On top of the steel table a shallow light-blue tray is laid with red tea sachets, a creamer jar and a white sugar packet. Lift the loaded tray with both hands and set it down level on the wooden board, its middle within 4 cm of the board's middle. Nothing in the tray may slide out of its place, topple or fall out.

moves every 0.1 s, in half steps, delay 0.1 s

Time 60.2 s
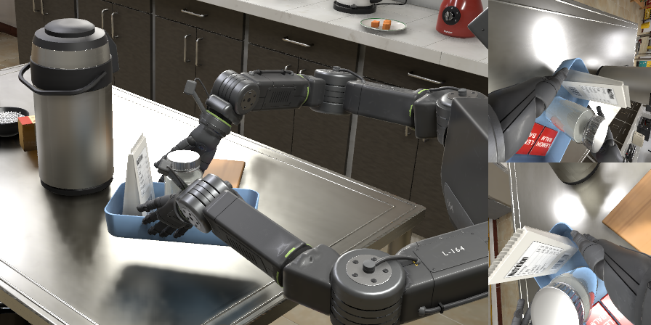C525 R474659577464538415463578550028t547587562i523623578m504631583r486624579l466605566e554639651 L476654557497495600553415497024t547413562i522382585m503370584r484378581l466396571e549642463

Ri499483517r501485515l500497504 Li501502501m500517516r501520516
R504492472i499482517m499486513r501484515l500497504 Li501502501
R504490476l500497505 L516486534i501502500m501518517
R505488484i499483515m499487513r500484515l500497505 L520484544517508499500i501501500m501519517
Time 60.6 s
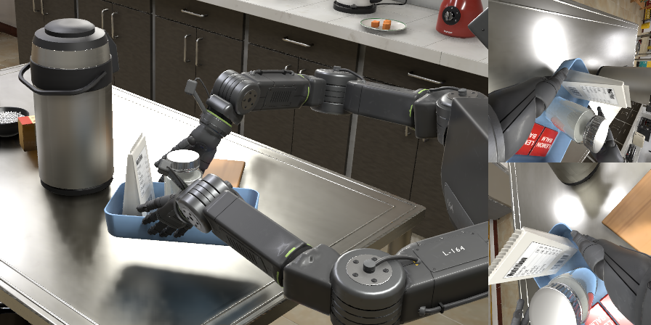C525 R474659577464538415463578551026t547587562i523622579m504630584r486623580l466605568e555639651 L476654557497495600553415497024t547413562i522382585m503370584r485378582l466397571e549642463

R508488498487490501500m499487513 L521484559517506499500i501501499
R511490516487488501500i499483515r500484514 L524484577i501501499
R512492536486486503500i498482515m499487512 L526484596518504502500i501500499
R514494552486486503500l501497503 L529486614518502502500i501499498r501521517
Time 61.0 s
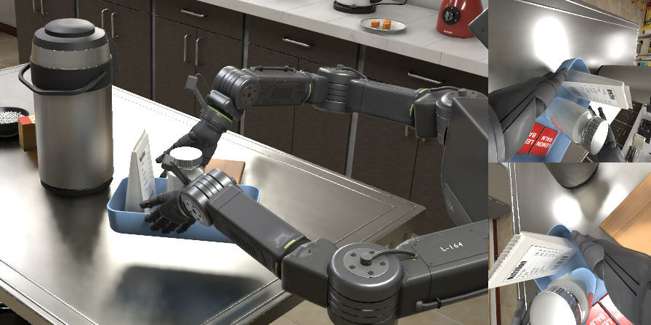C525 R474659582465538414462578550025t547587562i523621581m504629585r486622582l466604570e556639653 L477654562496496600552415499025t547413562i523382582m503369583r485378581l466397571e548641465

R516494567486484503500l501497504e541502536 L534486629518500502500i501498497m501521518
R518494576487484501500 L535484637521498501500i500500501r502521518
R519494581487484501500r500485513l501497504 L538484644521498501500i499499501m502522519e478480593
R519494581487482501500 L538484644519498503500i499499501m502523520r503522518e479476603
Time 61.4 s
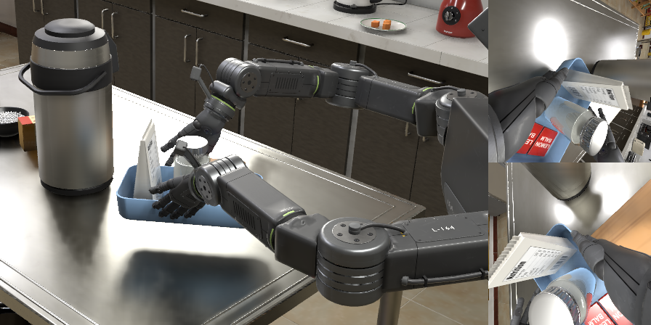C525 R476659597470538413459578548025t547587562i523620582m504628586r486621582l466603571e564639659 L479654577491496599553415502026t547413562i523380581m503369583r484377580l466397571e544636473

R519496581487482501500i498483514m498488511 L540486645519498503500i499499499m502524520e485482609
R519498581487482501500 L540490645519498503500i500500501m502524521
R519502581486482500500r500486512l501498502 L543494644519498503500m501525521r502524519e494526617
R520508580486482500500 L542500641519498503500m501526521r502525520
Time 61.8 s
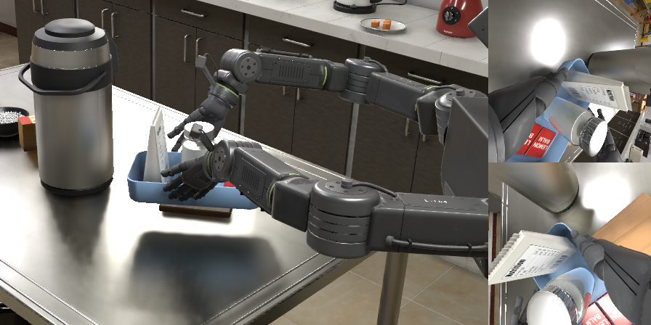C525 R479659615475538411457578546025t547587562i523621581m504628586r485621583l466603572e572638665 L482654596485496599553415505027t547413562i523379581m504369583r485376579l466397571e542628488

R519512574486482500500m498488511 L540504638519498503500i500500499e510578614
R517516566487484501500i498482515 L535508627521500501500m501527521r502525520
R515518550487484501500r500487512 L530512612521500501500i500499498m501527521r502526520
R513520532l502498502 L526514596522502502500i499500500m500527521
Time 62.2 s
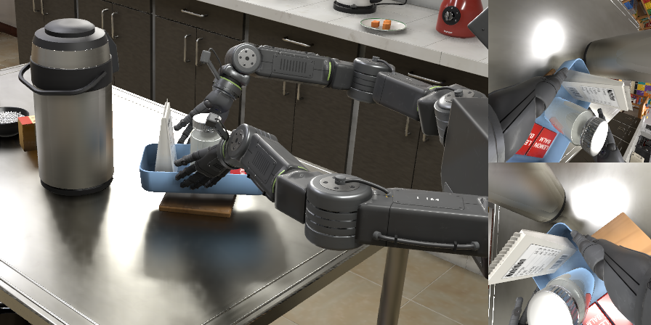C525 R481662632480538410454578543025t547587562i523621581m504629586r485621583l466603572e577638668 L486657613479497598552415509025t547413562i523380582m504370584r486377580l466397571e542634504

R510522514487488499500i498482515 L523514575i500499498m500527521
R509522497m498488511r500487512 L520514558521506504500r501526519
R507522481r500487512 L517512544m500528521r501526519
R506518473 L514508533
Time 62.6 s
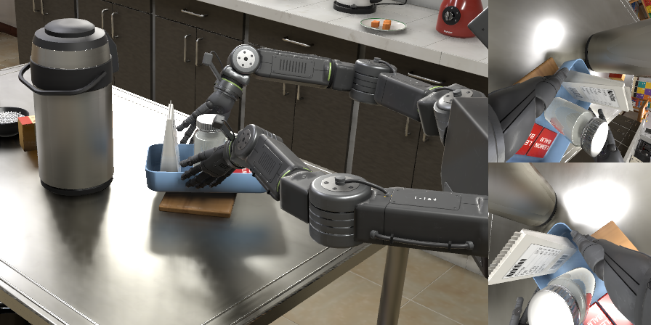C525 R482666640482539410453577542025t547587562i523621580m504629585r485622582l466603571e578639668 L487662621476497597552415510025t547413562i522381583m504370585r485378581l466397571e544639513

R506514468i498481516r500487511l502497504 L515506529i500498497
R506512466 L513502528i500498496
R506510466 L514500526i500498496
R506506466r500487512 L514496526i500497495m501527520r502525519
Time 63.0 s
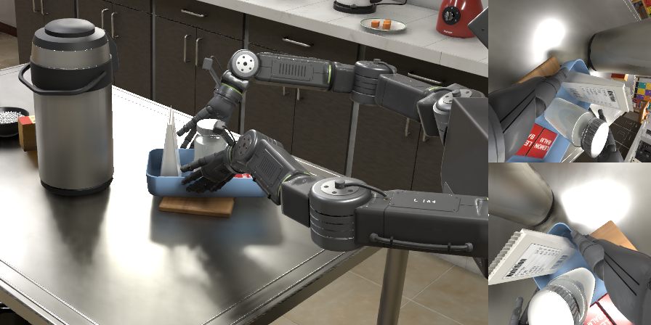C525 R482669641482539410453577543025t547587562i523621580m504629585r485622582l467604571e578640668 L488665621476497597552415511025t547413562i522381583m504371585r485378582l466397571e545641515

R506502466i498480516 L514494526i500498497
Rl501497504 Lr502524519
Ri497480516 Li500499498m500526520
Ri497480516l501497503 L512488526i501498497r501524518
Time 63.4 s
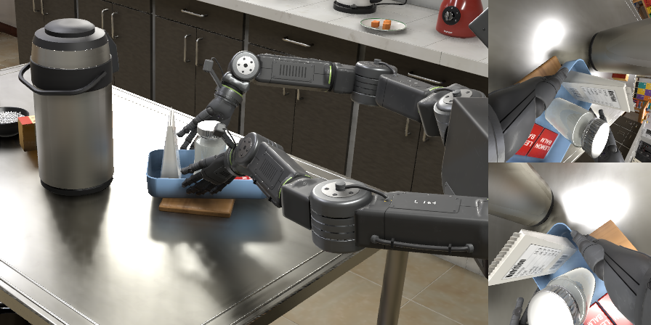C525 R482670641482539410453577543025t547587562i523621581m504629586r486622582l467604571e578640668 L488666621476497597552415511024t547413562i522381583m504371585r486379582l466397571e545642515

Lr501523518
R504500464
R503500469l501497503 L512490522m499525519r501523517
R504500476 L510492514
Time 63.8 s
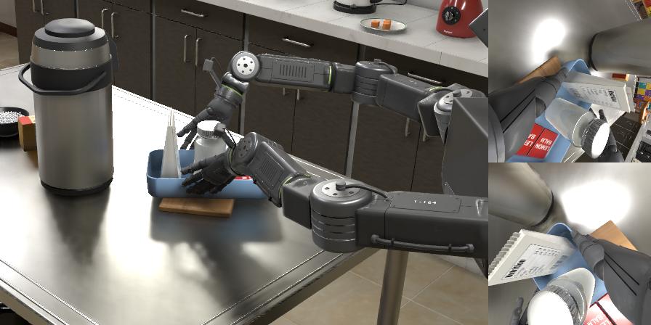C525 R482670641482539410453577543025t547587562i523621581m504629586r486621582l467603571e578640668 L488666621476497597552415511024t547413562i523381583m504371586r486379582l466397571e545642515

R504498486i497480516 L508494505r500522517
R503496495 L507496497r500522516
R503494499i496481515r499489510l500497503 L505496492m499522517
R502494504r499490508l500499501 L506494487m500521515r502517512
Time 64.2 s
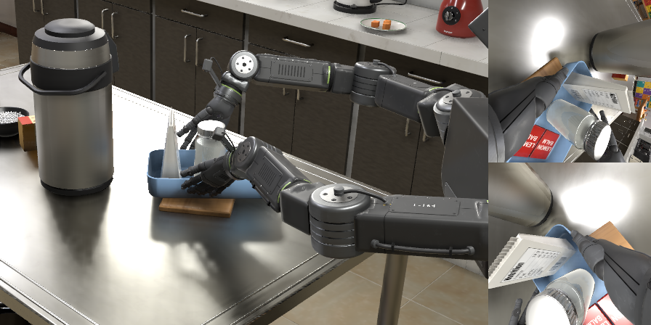C525 R482670642483538409452578541022t547587562i522617585m504626589r485618585l467601574e578640668 L488667620477495597552415508022t547413562i523381583m502376591r484384588l466397571e545643513

R502488511m498493507r500491507l499501499 L507488481m501520514r503514509
R503482521i498484512r501494504l499503497 L508478472m502517511r503510506
R512462522495492504500i499487509m500495504r501498502 L507464459509504501500m503514509r503505503
R525442516502488511500i500491506m501499501r502498502 L506450447501502498500i500498497m503508505r502499500
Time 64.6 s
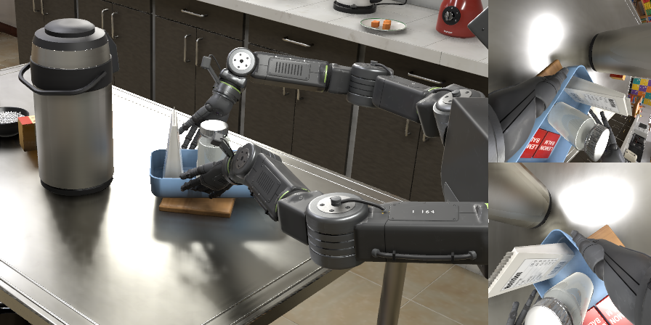C525 R481669646484535408453579538014t547587562i519609592m501619595r485611591l466602573e576641667 L488665616479491597553415504016t547413562i523381583m502387600r486396596l466397571e544645508

R541418507510484521500i501495503m502506494r500508493 L506440428494500494500m502501500r500487491
R553402499518480528500i502509494m502509492r500508492 L507432407487498491500m501486491r498484487e489428417
R561394490523478531500i502514490r500508493e555466526 L507430390483498489500m500483487r498486488
R565392480525476531500i502513489m501506494r500504496e554466523 L507434378483498489500m499485488
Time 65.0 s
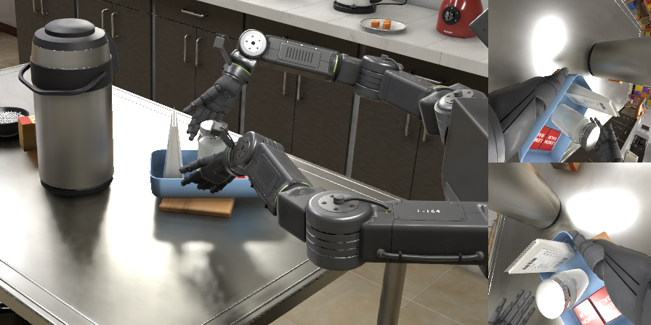C525 R487656647488539409441571538017t547587562i521608594m503625590r485618585l466603572e581637669 L488656604478496597550414507017t547413562i522381583m505385599r486383587l466397571e542638498

R564400467527476532500i501508492m500503496r500502498e550470518 L509440372483498489500m499492492r500497497
R560408455528476530500e542476513 L508448370485498490500m499494493
R556420443530476531500i501504496r500501499 L509454368485498490500
R552430434531476529500 L510460366487500491500m500497497
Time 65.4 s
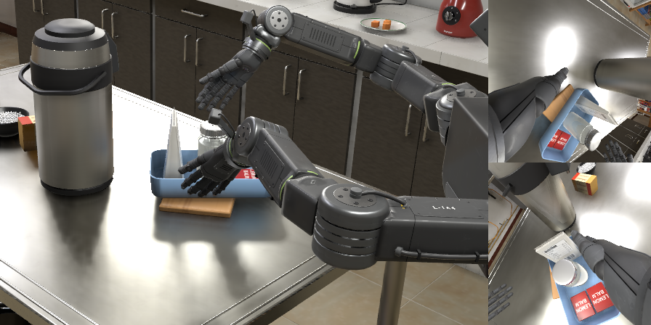C525 R497641642492551415425553539024t547587562i522618584m504628586r485621582l466603572e590632673 L489648584476506597545412516023t547413562i522381583m503373587r485378582l466397571e543627481

R546444425532476528500 L511464364487500491500
R539456418533476526500 L509468363485500493500
R530470410534476524500 L511470364487498494500
R522484403535476523500i500500499 L511474369488498492500
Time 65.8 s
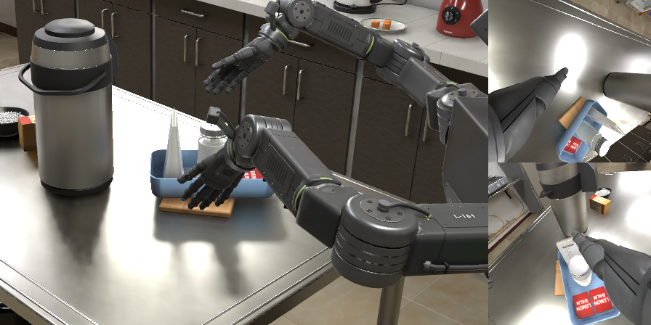C525 R504633631493565425413533537025t547587562i523621581m504629585r485622582l466603572e594630674 L490642563476514596540412523024t547413562i522381583m504371585r485378582l466397571e548623464

R513498399536474521500 L509480387492500495500
R504514398537474519500i500500499 L509484413493500496500
R494530399536474518500e439508480 L506490442e518502471
R486546400537476517500e432510476 Le514494483
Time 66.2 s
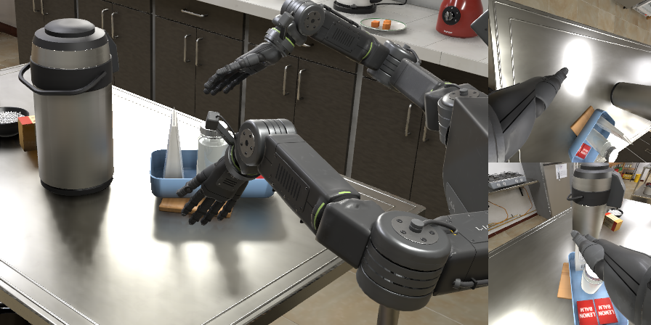C525 R506633615494579439406516529025t547587562i523620581m504629585r485622582l466603572e589631673 L491640546475519595538412528024t547413562i522381583m504371585r485378582l466397571e555622452

R477562407538476515500i500500501
R468578413539474513500
R461592425538474510500
R454604435538472508500
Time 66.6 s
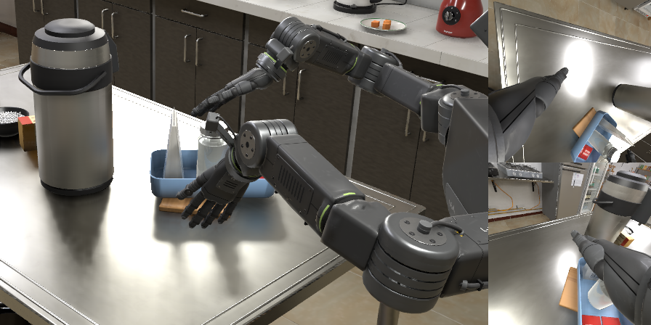C525 R501644601495590456402503518025t547587562i523621581m504629585r485622582l466603572e577633668 L491639544475520595537412528024t547413562i522381583m504371585r485378582l466397571e557621450

R450614451537474505500
R447620468536474504500
R448622485532474502500
R448620502531476501500
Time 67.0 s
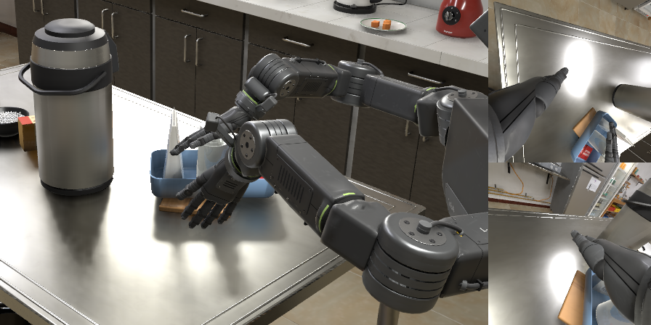C525 R493663594498597475400498502025t547587562i523621582m504629585r485622582l466603572e567638662 L491639543475520595537412528024t547413562i522381583m504371585r485378582l466397571e557621450

R457604511524480499500e478526479
R467580514520486499500
R481550511513490499500
R490526508
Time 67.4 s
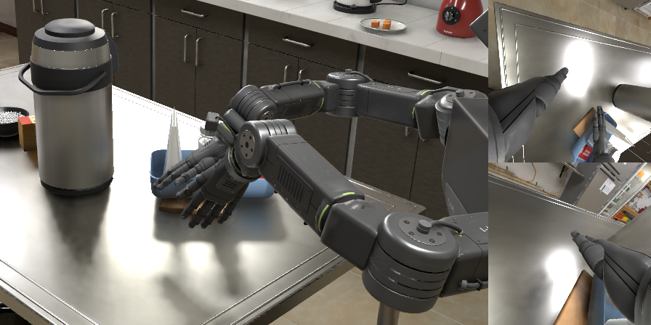C525 R486679596501599488400500491025t547587562i523620582m504629585r485622582l466603572e562643658 L491639544475520595537412528024t547413562i522381583m504371585r485378582l466397571e557621450

R498510503502498501500
hold
hold
hold
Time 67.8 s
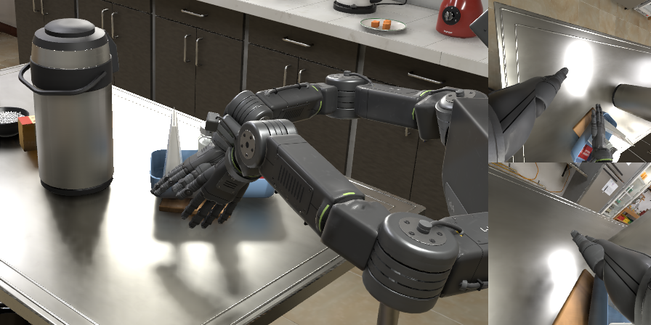C525 R485681597501599490401500489025t547587562i523620582m504629585r485622582l466603572e562644657 L491639543475520595537412528024t547413562i522381583m504371585r485378582l466397571e557621450

R503498499
hold
hold
L501500498
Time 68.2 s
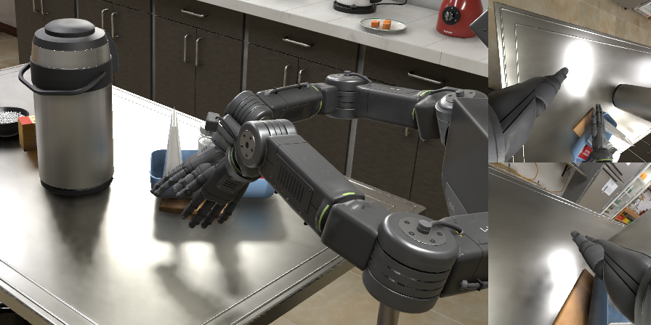C525 R485681597501599490401500490025t547587562i523621582m504629585r485622582l466603572e562644657 L491639543475520595537412528024t547413562i522381583m504371585r485378582l466397571e557621450

hold
hold
hold
hold
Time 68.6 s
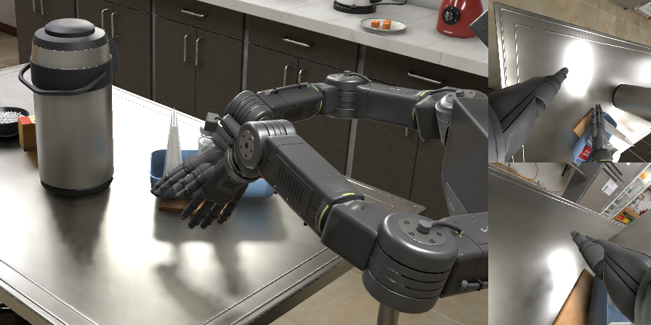C525 R485681597501599490401500490025t547587562i523621582m504629585r485622582l466603572e562644657 L491639543475520595537412528024t547413562i522381583m504371585r485378582l466397571e557621450

Rt510492505i499495505m500498503
Rt519470519i497487513m500488511r501495506l501499501
Rt510445533i496479517m500478515r503487511l503497504
Rt480426537i496474517m500468515r503479515l506492509
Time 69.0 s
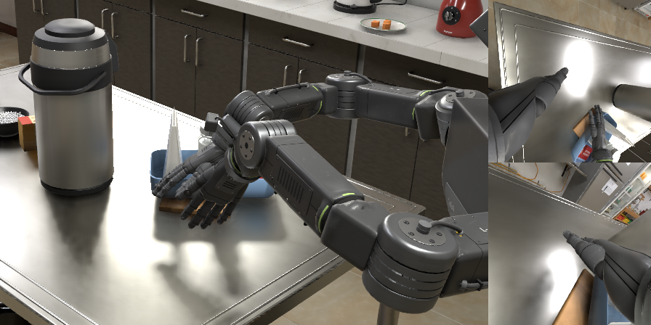C525 R485681597501599490401500490033t561572573i521613590m504622592r485619585l467602572e562644657 L491639543475520595537412528024t547413562i522381583m504371585r485378582l466397571e557621450

Rt455429525i498480511m500475510r503476514l509485513
Rt458455511m500483505r502485508l507489509
Rt474474500r501489505
Rt491489497m500496500r501494502l501498502
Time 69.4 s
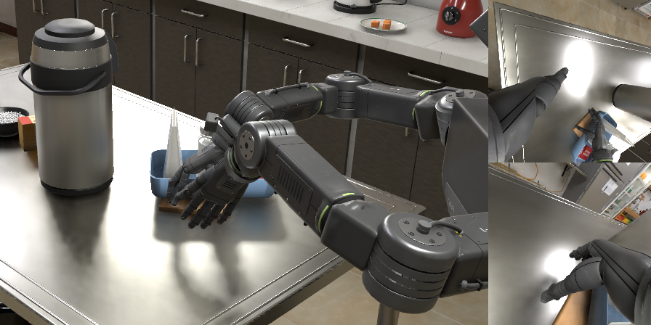C525 R485681597501599490401500490080t522497606i518587605m504592605r489595600l475589585e562644657 L491639543475520595537412528024t547413562i522381583m504371585r485378582l466397571e557621450

R503502499t493494498i500503499l501499501
R503520502l501499501
R506538506
R505550510
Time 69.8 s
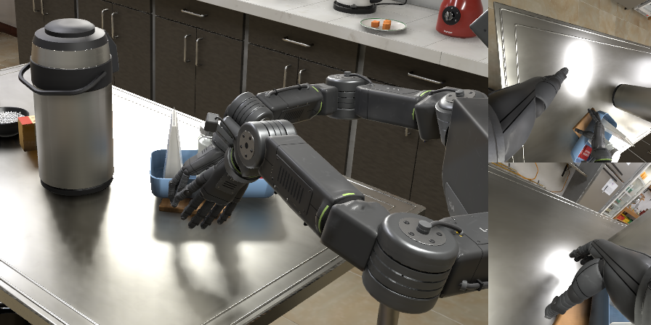C525 R485683597501599490401500490081t513489603i518588605m504589605r490590602l476588586e562644657 L491639543475520595537412528024t547413562i522381583m504371585r485378582l466397571e557621450

R504548512
R504538512
R504526512
R503514509
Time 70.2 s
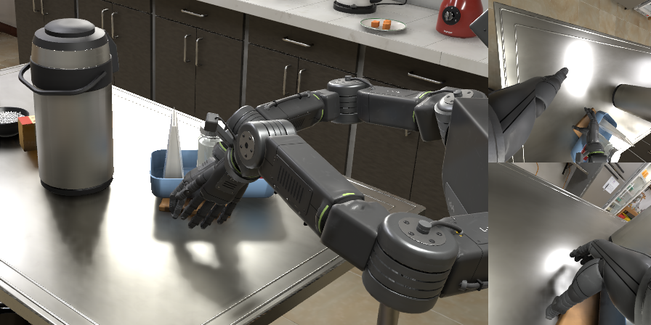C525 R486690599501599489401500490081t513489603i518588604m504589605r490590602l477588586e564647658 L491639543475520595537412528024t547413562i522381583m504371585r485378582l466397571e557621450

hold
hold
hold
hold
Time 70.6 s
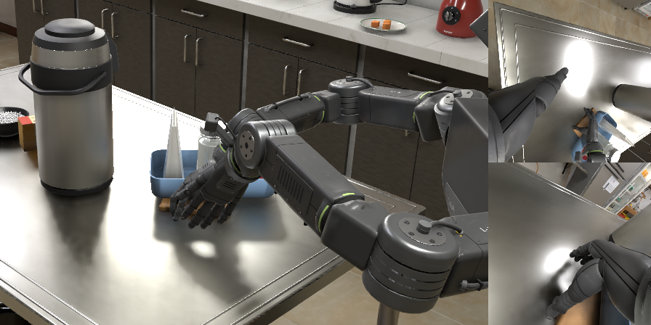C525 R486692600501599489401500490081t513489603i518588604m504589605r490590602l477588586e565647659 L491639543475520595537412528024t547413562i522381583m504371585r485378582l466397571e557621450

R500500504
R497502512501500503500
R495502518
R496502521
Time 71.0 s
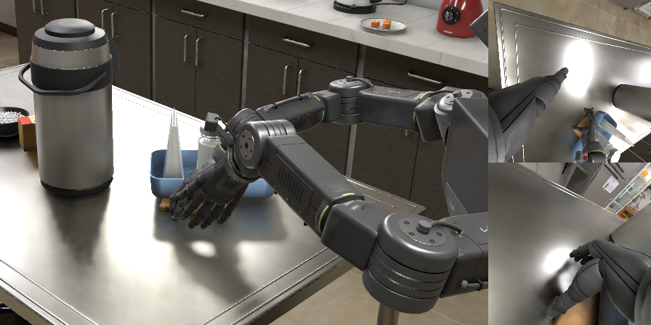C525 R485692601500599490401499490081t513489603i518588604m504589605r490590602l477588586e565647659 L491639543475520595537412528024t547413562i522381583m504371585r485378582l466397571e557621450

R496500528
R493500536
R492498550t497501500
R489498557t496501500r497500500
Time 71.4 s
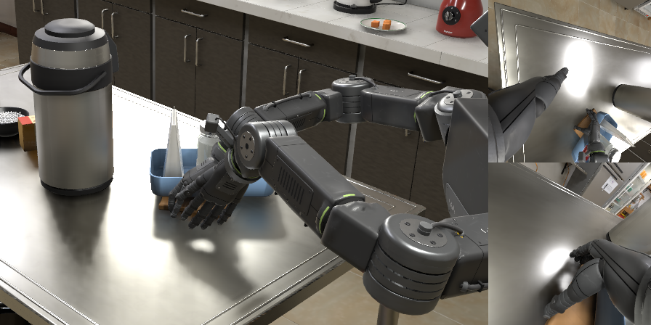C525 R484692605500599490401499489081t516489603i518588604m504589605r492590602l477588586e567647660 L491639543475520595537412528024t547413562i522381583m504371585r485378582l466397571e557621450

R490498560t495501500 L503500502
R490500556r496501500
R492500545t494500500
R494500534 L503498499
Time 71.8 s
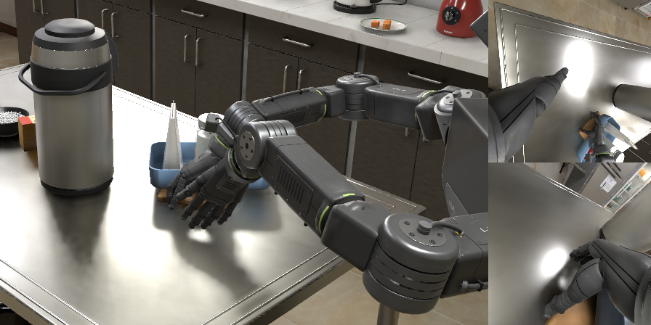C525 R482692614500599490401499490081t515490603i518588604m504589605r490590602l477588586e569646662 L491640543475520595537412528024t547413562i522381583m504371585r485378582l466397571e557621450

R498498522t494500500
hold
Rt494501500
hold
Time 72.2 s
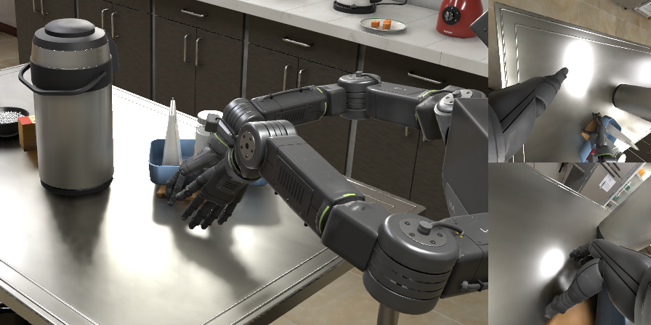C525 R482692617500599489401499490081t514490603i518588604m504589605r489590602l477588586e570646663 L491639543475520595537412528024t547413562i522381583m504371585r485378582l466397571e557621450

Rr499500500
R502498504500500500500t494500499
R501498506
R501500510t493500499
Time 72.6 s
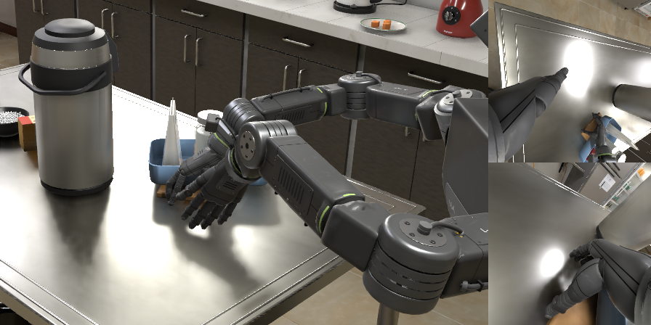C525 R482692617500599489401499490081t513490603i518588604m504589605r489591602l477588586e570646663 L491639543475520595537412528024t547413562i522381583m504371585r485378582l466397571e557621450

R498500518r499499501
R496498528
R493498543500498500500
R492498557
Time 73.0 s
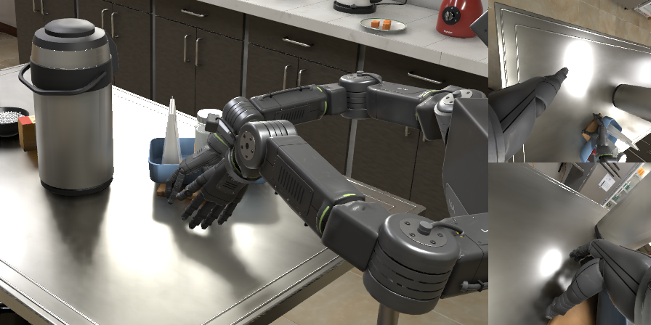C525 R481692619500599489401499490081t513489603i518588604m504589605r489590603l477588586e571646663 L491639543475520595537412528024t547413562i522381583m504371585r485378582l466397571e557621450

R490498567500496500500r499500500
R489498576
R489498581r500500499
R486500584502496501500t494501499
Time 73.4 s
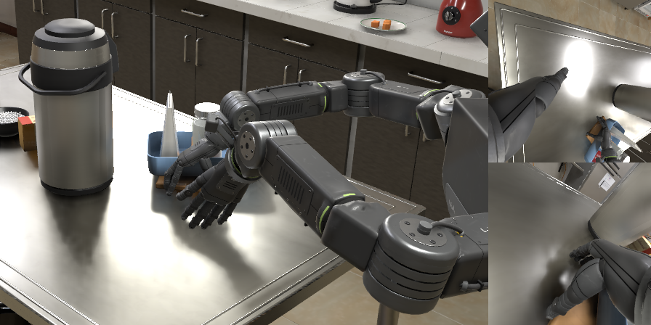C525 R479692630500599489401499488081t512489603i518588604m504589605r489590603l477588586e573645664 L491639543475520595537412528024t547413562i522381583m504371585r485378582l466397571e557621450

R486500584e497494501
R486498584500496500500t494502499e494492498
R487498582r499501500
R488498578500496500500t495502500
